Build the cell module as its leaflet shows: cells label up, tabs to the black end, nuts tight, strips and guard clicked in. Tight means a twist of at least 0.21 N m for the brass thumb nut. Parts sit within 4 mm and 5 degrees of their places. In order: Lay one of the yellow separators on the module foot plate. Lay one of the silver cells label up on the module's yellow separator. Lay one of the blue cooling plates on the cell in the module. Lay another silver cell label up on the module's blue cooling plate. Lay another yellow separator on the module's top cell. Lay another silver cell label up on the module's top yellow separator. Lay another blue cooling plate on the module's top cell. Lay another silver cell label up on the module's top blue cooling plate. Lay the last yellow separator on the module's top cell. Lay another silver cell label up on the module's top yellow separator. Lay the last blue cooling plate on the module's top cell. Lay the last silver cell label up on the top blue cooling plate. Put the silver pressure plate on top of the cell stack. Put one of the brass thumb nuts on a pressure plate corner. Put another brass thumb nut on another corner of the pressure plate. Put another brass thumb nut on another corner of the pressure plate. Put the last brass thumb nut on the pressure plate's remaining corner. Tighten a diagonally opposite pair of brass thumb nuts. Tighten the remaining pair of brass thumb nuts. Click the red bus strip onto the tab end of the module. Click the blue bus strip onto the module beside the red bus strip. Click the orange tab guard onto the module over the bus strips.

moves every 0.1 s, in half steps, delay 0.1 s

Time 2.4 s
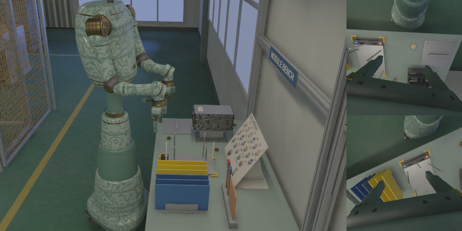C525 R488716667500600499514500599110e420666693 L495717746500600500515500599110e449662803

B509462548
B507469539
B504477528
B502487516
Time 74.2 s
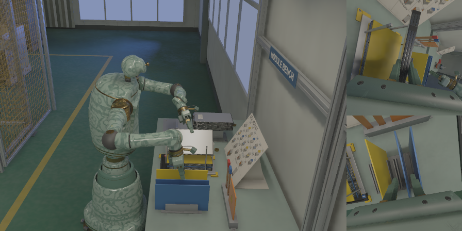C525 R518747595525597499500499400034e432699602 L532741693535565433500428430020e509714802

R496540502 L497530492
R498536502 L496518494
R498520500 L496506498
L496498500
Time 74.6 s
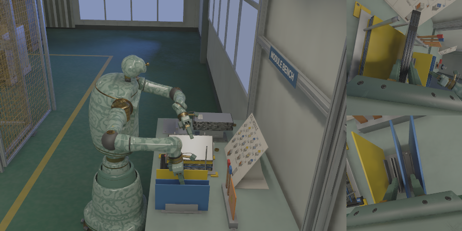C525 R518755595525597499500499400034e431700602 L532747691535565433500428430020e508718800

hold
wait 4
R498496502 L496490502494500500500
hold
hold
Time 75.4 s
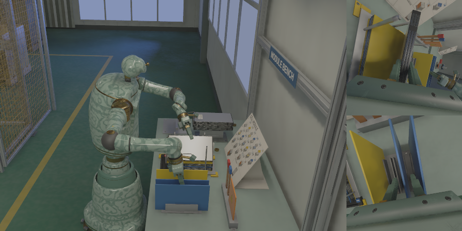C525 R518754595526597499500499400034e431700602 L532747691535565432500428431020e508719800

R498498502
hold
R498498502500500500466 L498496500500500500540
L498496500500500500540
L498496502498500500540
